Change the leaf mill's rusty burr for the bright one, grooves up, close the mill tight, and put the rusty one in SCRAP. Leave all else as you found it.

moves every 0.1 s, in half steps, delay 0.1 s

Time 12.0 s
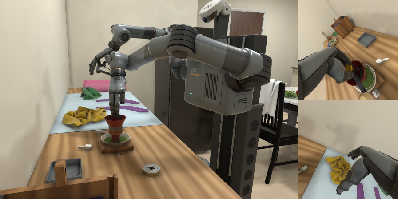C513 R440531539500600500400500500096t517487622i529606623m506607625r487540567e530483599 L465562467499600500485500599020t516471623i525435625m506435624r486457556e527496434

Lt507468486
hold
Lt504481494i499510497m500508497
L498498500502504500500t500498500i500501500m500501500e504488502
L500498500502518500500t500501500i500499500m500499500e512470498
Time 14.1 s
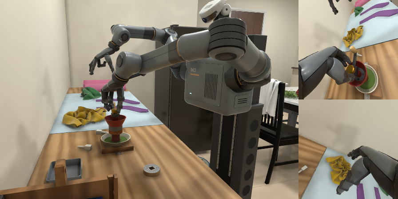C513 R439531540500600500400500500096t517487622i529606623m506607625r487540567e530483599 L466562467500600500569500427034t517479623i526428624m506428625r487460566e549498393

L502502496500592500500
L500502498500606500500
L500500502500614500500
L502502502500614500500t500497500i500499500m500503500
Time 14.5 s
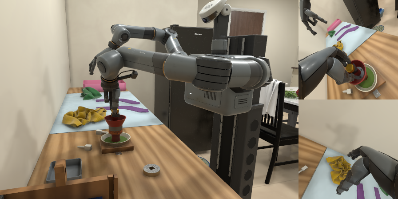C513 R439531539500600500400500500096t517487622i529606623m506607625r487540567e530483599 L466562466500600500509500400034t517479623i526428624m506428625r487460566e540518397

L502502502500596502500t500492500m500505500
L502502500498570502500t500490500m500505500
L502500500496536500500t500496500m500505500
L500500500496504500500t500502500m500505500
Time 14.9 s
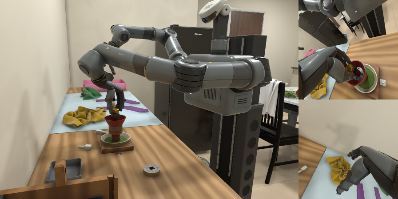C513 R439531540500600500400500500096t517487622i529606623m506607625r487540567e530483599 L466562467500600501443501418027t517473624i526427624m506432625r487460566e529521415

L500500500498472500500t502482494i499509498m500509496r500500499e510492472
L500498498498446500500t504462483i499519495m500516492r500500497
L498496496498416500500t506454475i498522493m500520489
L500494498498394500500t508453473i498521493m500523488r500500497
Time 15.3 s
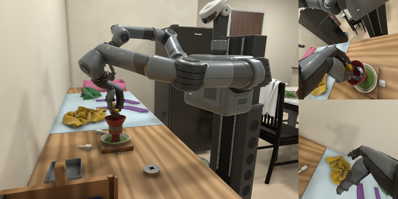C513 R439531540500600500400500500096t517487622i529606623m506607625r487540567e530483599 L466562467500600500456500410020t517470623i525432623m506435624r487460565e531520411

L500494500500386502500t507455474r500500497e567476411
L498494502500388502500r500500497e565442431
L496494502500398502500i498522492r500500497
L494494502502410502500r500500497
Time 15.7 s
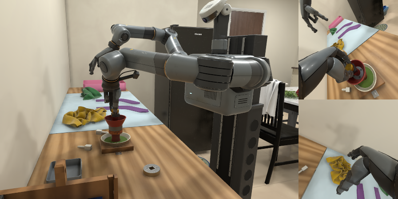C513 R440531539500600500400500500096t517487622i529606623m506607625r487540567e530483599 L466563466501600499534499406019t516469623i525432624m506435624r487460561e544514393

L492494502500414502500t507457475i498521493m500522489e524442492
L492494502500416502500t507458476i498519493m500521489r500499498e510442508
L492494502500416502500t507459478i499518494m500520490e500458514
L492494502500410500500t506460479m500519491r500499499e486476522
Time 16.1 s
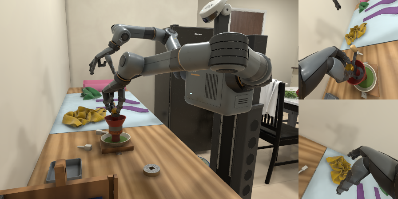C513 R440531539500600500400500500096t517487622i529606623m506607625r487540567e530483599 L467563467501600500584499445019t516469623i525432623m506436624r487459558e550502391

L490494502500396500500t506461480i499517495m500518491r500499499e467482537
L490494502498386500500i499516495r500499499e451482557
L490494502498382500500r500499499e443482575
L490496500498382500500e441486587
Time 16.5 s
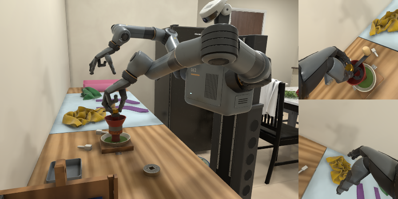C513 R440531539500600500400500500096t517487622i529606623m506607625r487540567e530483599 L467563467501600501599498516019t516470623i525433623m506436624r487458557e544498398

L490496500496382500500e442494595
L492496498496380500500e446504599
L494498498496380498500e460480613
L494498498498390498500e478454620
